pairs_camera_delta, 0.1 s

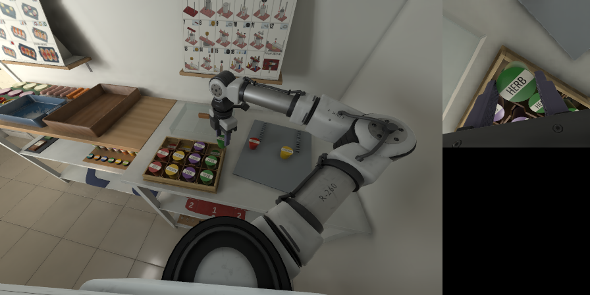R 6 -37 602, 1 65 76, 56 63 -54, 48. Base. Camera 534, 0 -65 -76

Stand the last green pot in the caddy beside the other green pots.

position x=-29 y=+2 z=+0 rotation rx=+0.1 ry=-0.2 rz=+0.1 grip=-2
